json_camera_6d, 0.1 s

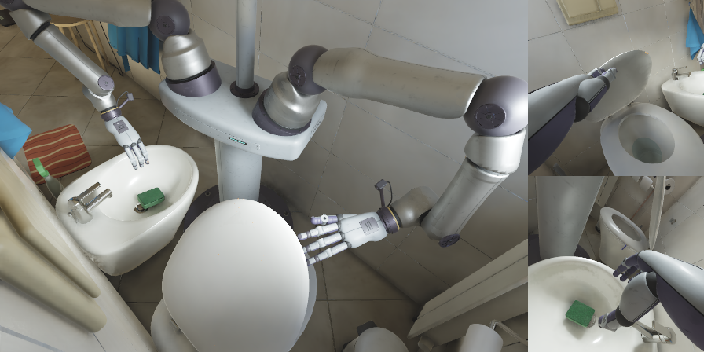R -459 -79 1107, -7 63 77, 67 60 -43, 84, tips 16 1 137, 27 102 138, 6 102 138, -16 102 134. L 154 165 789, -56 48 68, 75 -6 66, 36, tips 61 -114 82, 35 -166 94, 6 -168 111, -22 -160 106. Camera 1380, 6 -62 -78
{"right": {"position": [-0.459, -0.079, 1.107], "rotation": [0.736, -0.489, 0.467, 0.673, 0.604, -0.427], "gripper": 0.084, "thumb": [0.016, 0.001, 0.137], "index": [0.027, 0.102, 0.138], "middle": [0.006, 0.102, 0.138], "ring": [-0.016, 0.102, 0.134]}, "left": {"position": [0.154, 0.165, 0.789], "rotation": [-0.353, -0.877, 0.325, 0.749, -0.056, 0.660], "gripper": 0.036, "thumb": [0.061, -0.114, 0.082], "index": [0.035, -0.166, 0.094], "middle": [0.006, -0.168, 0.111], "ring": [-0.022, -0.160, 0.106]}}

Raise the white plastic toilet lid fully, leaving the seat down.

{"right": {"position": [-0.459, -0.078, 1.107], "rotation": [0.736, -0.490, 0.467, 0.673, 0.604, -0.428], "gripper": 0.084, "thumb": [0.017, 0.001, 0.137], "index": [0.027, 0.102, 0.138], "middle": [0.005, 0.102, 0.137], "ring": [-0.016, 0.103, 0.133]}, "left": {"position": [0.122, 0.164, 0.745], "rotation": [-0.391, -0.861, 0.325, 0.755, -0.098, 0.648], "gripper": 0.036, "thumb": [0.061, -0.114, 0.082], "index": [0.033, -0.153, 0.112], "middle": [0.005, -0.180, 0.096], "ring": [-0.022, -0.160, 0.106]}}
